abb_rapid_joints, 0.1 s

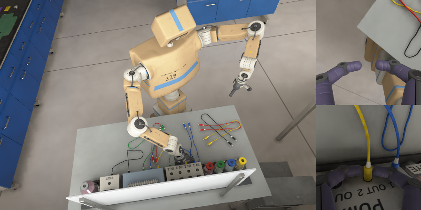R joints 79 34 -110 74 -44 -3 70, 498 -260 39, 25 20 -95, 45 84 29, 17, tips 0 -18 129, 0 15 130. L joints 113 39 -126 111 -65 16 -98, 337 294 171, -13 -3 -99, 24 -97 0, 21, tips 0 19 130, 0 -19 131. Torso joints 570. Base. Camera 768 -542 1312, -50 26 -83, 58 81 -9
T_ROB_R: MoveAbsJ [79.3,33.7,-109.9,73.9,-43.8,-2.9,69.6], vmax, fine, tool0;
T_ROB_R: g_MoveTo 16.7;
T_ROB_R: Set_thumb [0.0,-18.1,129.4];
T_ROB_R: Set_index [0.0,15.2,129.8];
T_ROB_L: MoveAbsJ [112.8,39.3,-126.4,111.0,-64.8,15.9,-98.2], vmax, fine, tool0;
T_ROB_L: g_MoveTo 21.4;
T_ROB_L: Set_thumb [0.0,19.4,130.2];
T_ROB_L: Set_index [0.0,-18.6,130.6];
Set_torso [569.6];
Set_base [0.0,0.0,0.0];

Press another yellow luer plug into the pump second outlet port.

T_ROB_R: MoveAbsJ [79.4,33.8,-109.9,74.2,-43.9,-3.1,69.8], vmax, fine, tool0;
T_ROB_R: g_MoveTo 23.3;
T_ROB_R: Set_thumb [0.0,-19.8,130.1];
T_ROB_R: Set_index [0.0,19.8,130.8];
T_ROB_L: MoveAbsJ [112.8,39.3,-126.4,111.1,-64.8,15.9,-98.1], vmax, fine, tool0;
T_ROB_L: g_MoveTo 21.6;
T_ROB_L: Set_thumb [0.0,19.6,130.3];
T_ROB_L: Set_index [0.0,-18.9,130.8];
Set_base [0.1,0.0,0.0];
